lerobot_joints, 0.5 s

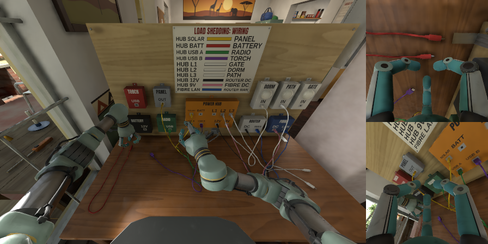R joints 47 26 -67 132 3 -89 -100, 546 -17 259, 95 32 0, 5 -16 -98, 32, tips 0 -24 147, 21 12 146, -21 12 147. L joints 69 27 -54 46 94 -112 -101, 656 328 48, 5 0 -100, 86 51 4, 30, tips 0 23 133, 20 -11 132, -20 -12 133. Torso joints 358. Base. Head 0 36. Camera 114 1 608, 81 0 -59, 0 -100 0
{"right_j1.pos": 47.0, "right_j2.pos": 26.0, "right_j3.pos": -67.0, "right_j4.pos": 132.0, "right_j5.pos": 3.4, "right_j6.pos": -88.6, "right_j7.pos": -99.6, "right_grip.pos": 22, "right_thumb_x.pos": 0.0, "right_thumb_y.pos": -24.0, "right_thumb_z.pos": 146.8, "right_index_x.pos": 20.8, "right_index_y.pos": 11.8, "right_index_z.pos": 146.4, "right_middle_x.pos": -20.6, "right_middle_y.pos": 12.0, "right_middle_z.pos": 146.5, "left_j1.pos": 69.4, "left_j2.pos": 26.7, "left_j3.pos": -54.2, "left_j4.pos": 45.9, "left_j5.pos": 94.4, "left_j6.pos": -112.0, "left_j7.pos": -100.6, "left_grip.pos": 21, "left_thumb_x.pos": 0.0, "left_thumb_y.pos": 22.8, "left_thumb_z.pos": 132.8, "left_index_x.pos": 19.9, "left_index_y.pos": -11.5, "left_index_z.pos": 132.3, "left_middle_x.pos": -20.3, "left_middle_y.pos": -11.8, "left_middle_z.pos": 132.6, "t1.pos": 358.0, "forward.pos": 0.0, "left.pos": 0.0, "turn_left.pos": 0.0, "pan.pos": 0.1, "tilt.pos": 36.0}

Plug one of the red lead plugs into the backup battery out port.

{"right_j1.pos": 46.9, "right_j2.pos": 25.9, "right_j3.pos": -67.1, "right_j4.pos": 131.9, "right_j5.pos": 3.3, "right_j6.pos": -88.6, "right_j7.pos": -99.6, "right_grip.pos": 23, "right_thumb_x.pos": 0.0, "right_thumb_y.pos": -23.8, "right_thumb_z.pos": 147.0, "right_index_x.pos": 20.3, "right_index_y.pos": 11.4, "right_index_z.pos": 146.8, "right_middle_x.pos": -20.2, "right_middle_y.pos": 12.0, "right_middle_z.pos": 146.8, "left_j1.pos": 67.8, "left_j2.pos": 23.5, "left_j3.pos": -53.7, "left_j4.pos": 34.4, "left_j5.pos": 88.4, "left_j6.pos": -101.8, "left_j7.pos": -112.0, "left_grip.pos": 22, "left_thumb_x.pos": 0.0, "left_thumb_y.pos": 22.8, "left_thumb_z.pos": 132.8, "left_index_x.pos": 20.2, "left_index_y.pos": -11.5, "left_index_z.pos": 132.5, "left_middle_x.pos": -20.4, "left_middle_y.pos": -11.4, "left_middle_z.pos": 132.0, "t1.pos": 358.0, "forward.pos": 0.0, "left.pos": 0.0, "turn_left.pos": 0.0, "pan.pos": 0.1, "tilt.pos": 36.0}
